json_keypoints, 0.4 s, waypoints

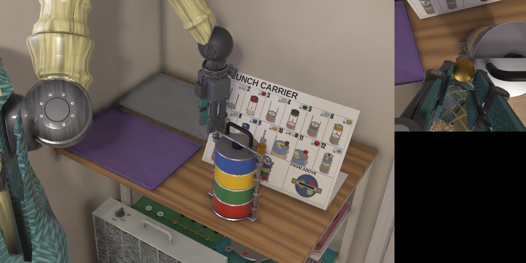R 302 -604 1131, 1 0 -100, -96 -28 -1, 28. Base. Camera -883 -268 1985, 79 -20 -59, -23 -97 2
{"arm": {"points": [300.8, -603.0, 1251.0, 325.3, -596.9, 1131.3, 279.5, -610.3, 1130.8]}, "base": [0.0, 0.0, 0.000]}

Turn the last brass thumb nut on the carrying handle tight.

{"arm": {"points": [318.6, -603.6, 1250.5, 337.6, -614.6, 1130.7, 301.0, -594.2, 1130.3]}, "base": [-0.1, 0.0, -0.001]}
